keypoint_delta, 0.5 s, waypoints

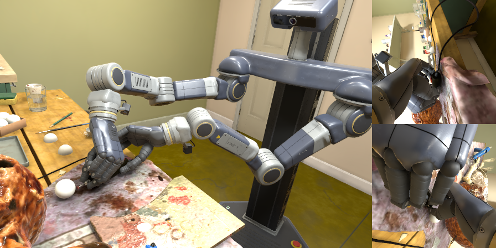R -185 353 475, -51 80 -32, 80 31 -52, 0, tips 15 35 124, 16 56 125, 7 44 72, -10 40 64, -22 39 57. L -138 353 549, -53 52 -67, 83 14 -54, 29, tips 15 -26 124, 21 -71 125, 4 -69 125, -12 -65 122, -28 -66 109. Camera 1175, 4 38 92, 100 -10 0

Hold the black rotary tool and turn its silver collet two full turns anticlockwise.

R439510546611501414617467410t501505499i500494498m500500496r500501496l501501498 L499505500489500508514505492t503488497i500511498m501502500r500500500l500500500
